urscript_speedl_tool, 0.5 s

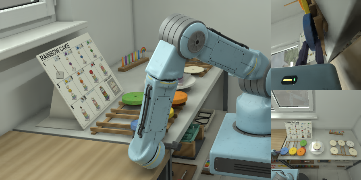R 9 539 1191, 3 16 99, -6 99 -16, 20. Base. Camera 570, -2 31 95, 100 5 0

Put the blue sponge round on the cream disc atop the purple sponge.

speedl(in_tool([-0.001, -0.039, -0.014, 0.08, 0.00, -0.02]), a=5)
rq_move(196)
set_base([0.000, 0.000, 0.000])
